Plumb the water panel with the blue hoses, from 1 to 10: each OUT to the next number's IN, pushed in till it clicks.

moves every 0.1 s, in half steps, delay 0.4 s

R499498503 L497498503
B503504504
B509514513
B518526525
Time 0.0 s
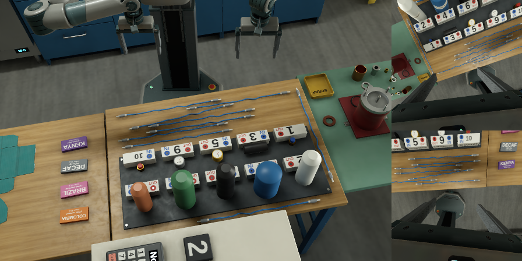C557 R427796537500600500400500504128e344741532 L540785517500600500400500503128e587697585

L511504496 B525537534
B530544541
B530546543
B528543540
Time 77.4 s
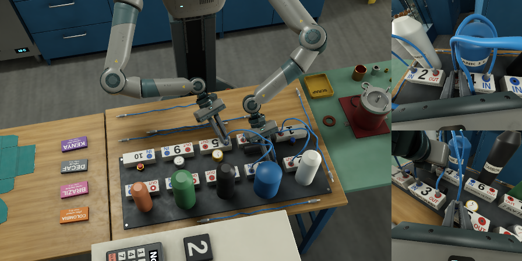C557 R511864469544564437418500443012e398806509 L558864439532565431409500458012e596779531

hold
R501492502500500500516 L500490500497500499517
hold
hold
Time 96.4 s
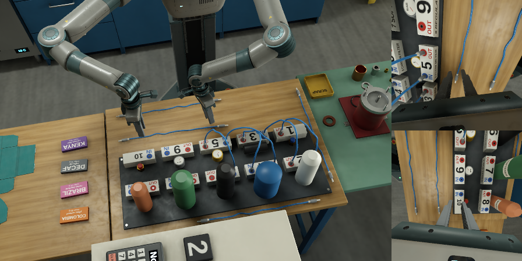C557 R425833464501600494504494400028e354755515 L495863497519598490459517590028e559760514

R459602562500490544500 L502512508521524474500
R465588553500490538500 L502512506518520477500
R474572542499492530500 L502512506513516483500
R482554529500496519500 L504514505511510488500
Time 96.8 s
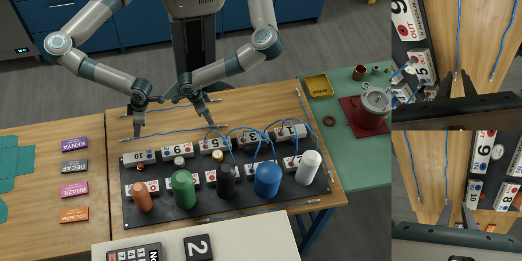C557 R416851475475597494511496401028e358760513 L495865498533594500473509596028e548762512

R489538518499498511500 L503512503506506494500
L501508504503504497500
hold
L501500502
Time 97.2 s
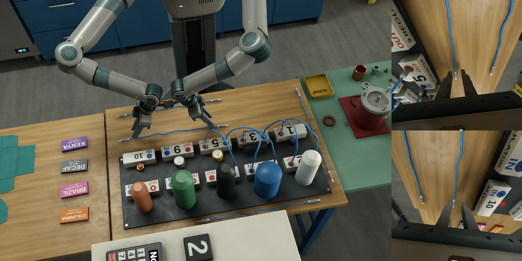C557 R411865483456590492517499401028e365769509 L495868499544590505484502599028e538765512

hold
hold
hold
hold
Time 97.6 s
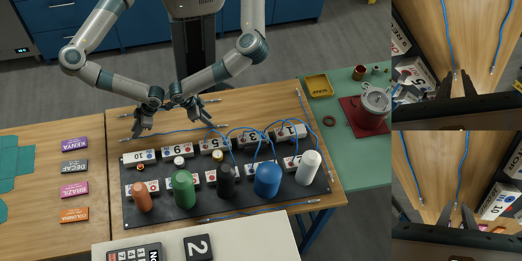C557 R409869484453588492517500401028e367772509 L495869499546588507487500599028e535767513

R475514500498496513494 L528514497500502487495
R450530495495494525500e524516490 L554530493502504474500
R436540491494492533500e529526491 L572540496504506465500e474558510
R437538487493492532500e530528490 L571538500504506465500e477562514
R455530491495494523500 L552530504503506476500
R475520495496498514500 L531520505
L512512505500502494500
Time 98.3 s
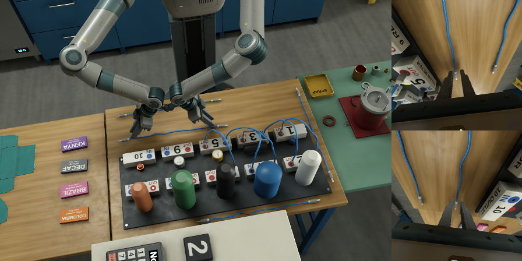C557 R406871484449586491518500402022e368774509 L498871498551586506487500599023e534769513

R499504503
hold
R499502503500500500478 L503502501500500500477
hold
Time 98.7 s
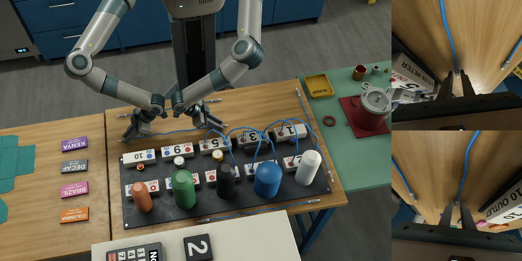C557 R398877482438577487522501402022e371777508 L507877498563577506490500600023e532776515

L503502501
hold
hold
hold
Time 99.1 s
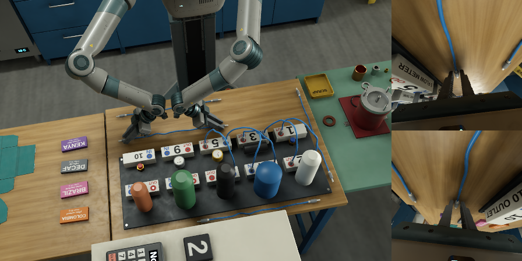C557 R398877482437576486522500402018e372778507 L507877498564576506491500600013e531777515

R501488497501502496500 L496486499495496504500
R502474493499504490500 L490470495489490506500
R504464486496510482500 L484456488480482511500
R506460486494514475500 L479450488475476514500
R508464485493518471500 L475454487470470518500
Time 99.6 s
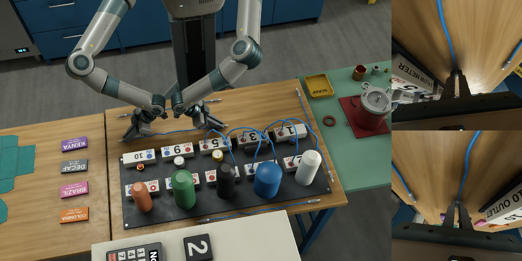C557 R398877482437577486522500402011e372778507 L508877498564576506491500600011e531777515

R509466482493518466500 L474456485468468519500
R508470480493518465500 L472458484466466519500
R508470479493520465500 L470458480466466519500e519464494
R510470478491520465500 L466458479466464519500
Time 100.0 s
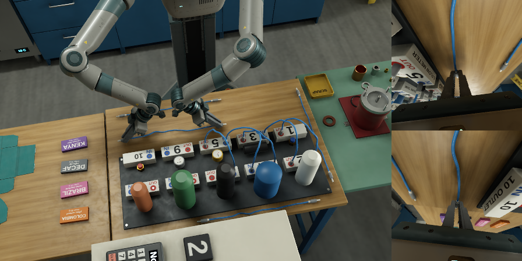C557 R398873480444582488516496401011e367774509 L505871496559580504481510598012e534773514

R511470475491520465500 L465456478466464519500
R514470472491520465500 L465456476464464520500
R514470472491520465500 L466456473466466519500
R515470470491520465500 L464456472466466517500
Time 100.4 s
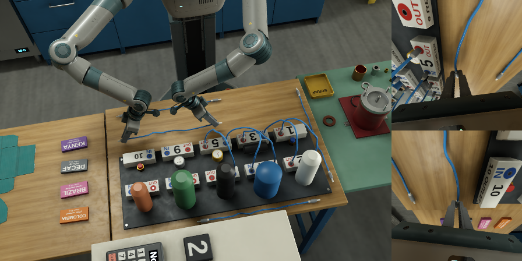C557 R399868477459591490504490401011e358770514 L500865493550586499462524589012e539767513

R517470469491520465500 L463456470466466517500
R521470466490520463500 L462456468466464517500
R522470464490520463500 L463454464464464518500
R523468461491520465500e476490523 L464456461464464520500
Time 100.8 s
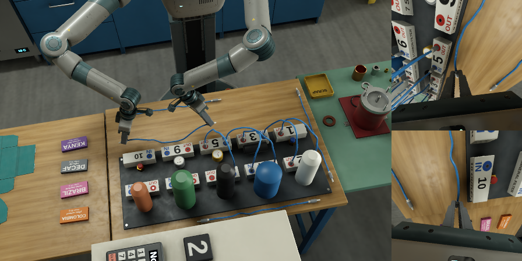C557 R401864472476596489491486401011e350767520 L494858489542590491443534574012e541762512

R525470460491520465500e484492516 L466458459464464518500
R531470459491520465500 L468460458466464517500
R533470458489520466500 L469462455466466517500
R536472455489520466500 L472464452466466517500e483490499
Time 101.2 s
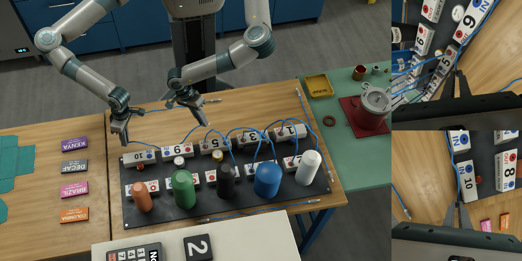C557 R404860466494599485477484404011e345766525 L488851483536591481426540554012e541758512

R540472454489520466500e496506506 L477468449466464517500e479490500
R543474450489520466500e501512502 L480472445463464516500
R549474449487518466500e504514499 L486476444463464516500
R555478449487518466500e507516496 L492482442465464515500
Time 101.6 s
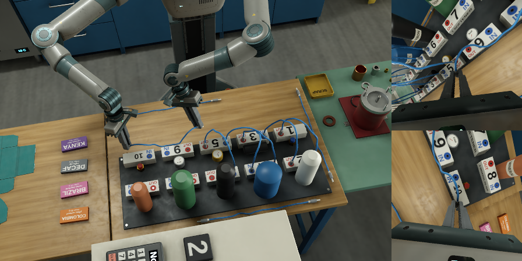C557 R408855459510597480464485408011e342765528 L482845476532590471414540531012e540756512

R559480447487518466500 L497488438465464515500
R564484446487518466500 L504494436464464514500
R570486444487518466500 L510500432463464514500
R576488444485516467500 L517506429463464514500
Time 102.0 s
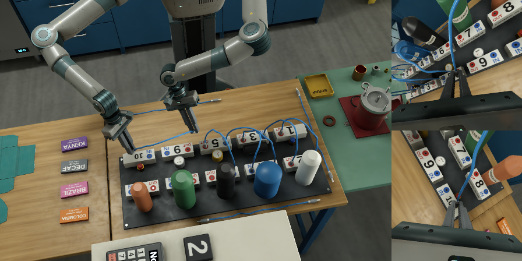C557 R415852451525593472451487414011e341766529 L479841467531586460407535505012e537754512

R581492445486516469500 L524512429464466514500
R583496444486514469500 L532518429464466512500
R584502448486514471500 L536524430464466512500e481542506
R580506449486514471500 L539528433466468511500e479546507
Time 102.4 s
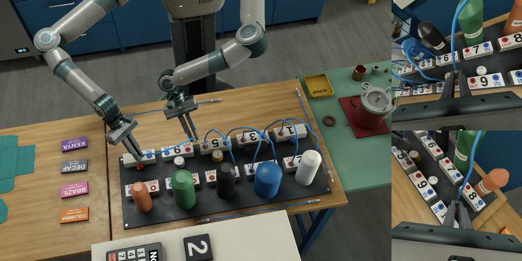C557 R425850442538585463441492420011e343769528 L479841456533580451406526480012e535757512

R578510454488512475500 L541530437468472510500e479546507
R573512460489510478500 L544536440471476509500e482548508
R568514463491506484500 L544536442477480507500
R558516471494504489500 L542536449485488505500
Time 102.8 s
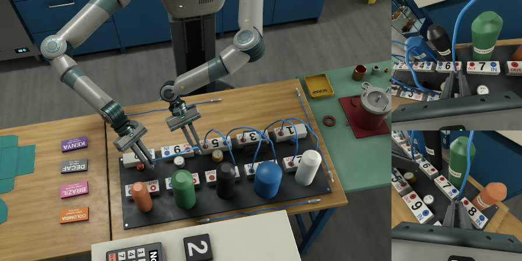C557 R438850432548574454434496425011e348775524 L484844445538573443410514458012e532763512

R546516475 L537532459490492503500
R534516481 L530528469
R525512486 L522520478
L515512487
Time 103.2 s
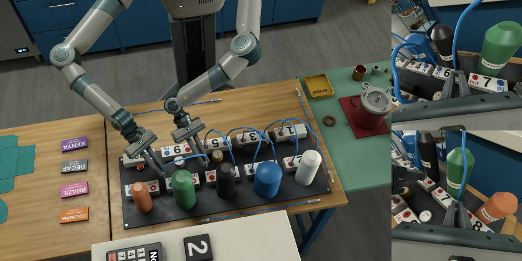C557 R449852425554566447430500429011e355782520 L490850434543566438417502445012e530770514

hold
hold
hold
hold
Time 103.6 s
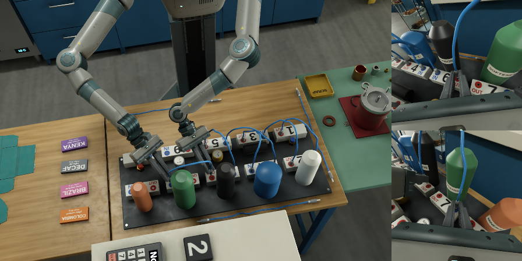C557 R454855421555564446430501429011e361786517 L495855429544565438418500442012e529775515

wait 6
R504496505
hold
hold
hold
R501506504498500501500 L501506504
R501514504 L501512504499500498500
